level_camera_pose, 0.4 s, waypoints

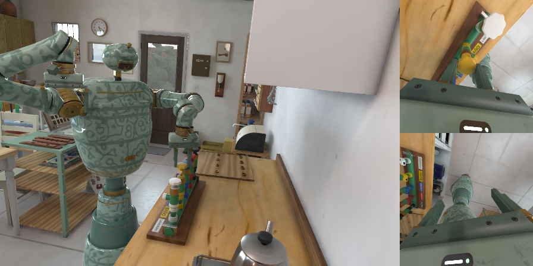R -446 177 841, 0 100 0, -94 0 -34, 110. L -40 373 905, 0 100 0, -98 0 -21, 41. Base. Camera 619, 2 26 97, 100 -8 0
R389544460500600500406500466110 L490593476500600500402500479041 B500500500

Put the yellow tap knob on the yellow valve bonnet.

L490597476500600500402500479031
